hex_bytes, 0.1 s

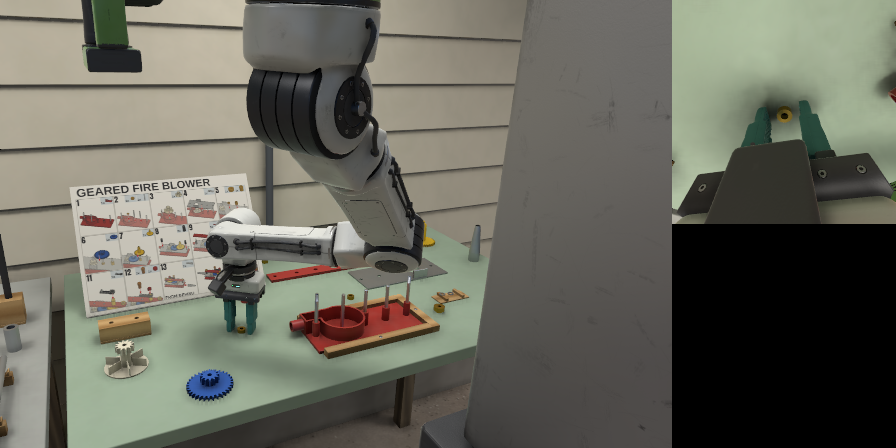R -184 593 995, 0 100 0, 98 0 -17, 36. Base. Camera 609, 1 33 94, 100 -4 0

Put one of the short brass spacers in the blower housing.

800800800800800800EB3800800800
